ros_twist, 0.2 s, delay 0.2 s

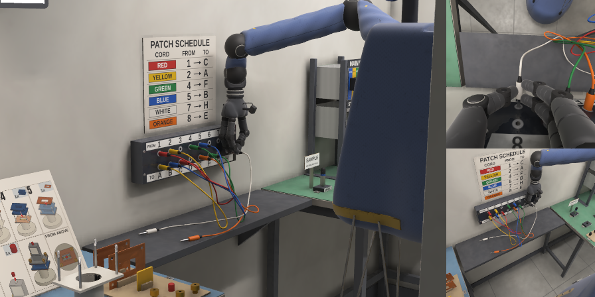R 808 -315 1035, 0 0 -100, 3 100 0, 4, tips 0 -16 176, 15 10 177, -15 11 177. Base. Camera -635 1636 1481, 60 -78 -18, -79 -61 0

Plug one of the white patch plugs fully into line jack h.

twist: {linear: {x: 0.022, y: 0.001, z: 0.000}, angular: {x: 0.00, y: 0.00, z: 0.00}}
gripper: {position: 0.000}
thumb: {thumb_x: 0.000, thumb_y: 0.000, thumb_z: 0.000}
index: {index_x: 0.000, index_y: 0.000, index_z: 0.000}
middle: {middle_x: 0.000, middle_y: 0.000, middle_z: 0.000}
cmd_vel: {linear: {x: 0.000, y: 0.000}, angular: {z: 0.00}}
